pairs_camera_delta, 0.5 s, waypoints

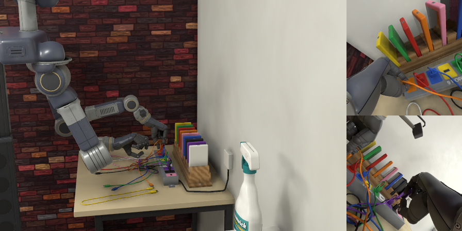R -110 150 1898, 80 60 5, 60 -80 2, 4, tips 17 33 106, 18 61 108, 6 43 74, -10 40 66, -22 39 60. L -56 137 2098, 9 99 14, -96 12 -27, 0, tips 12 -37 125, 16 -54 126, 6 -45 62, -10 -43 56, -22 -41 51. Base. Camera 739, -1 -97 -26

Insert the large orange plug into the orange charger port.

R: position x=+0 y=+0 z=+0 grip=-1 thumb thumb_x=+0 thumb_y=-1 thumb_z=+0 index index_x=+0 index_y=+0 index_z=+0 middle middle_x=-1 middle_y=+0 middle_z=+0 ring ring_x=+0 ring_y=+0 ring_z=+0 little little_x=+0 little_y=+0 little_z=+0 | L: position x=+0 y=+5 z=+1 rotation rx=-1.6 ry=+0.2 rz=+1.3 thumb thumb_x=+4 thumb_y=-14 thumb_z=-5 index index_x=+3 index_y=+15 index_z=-6 middle middle_x=+0 middle_y=+0 middle_z=+0 ring ring_x=+0 ring_y=+0 ring_z=+0 little little_x=+0 little_y=+0 little_z=+0 | base forward=+0 left=+0 turn_left=+0.0
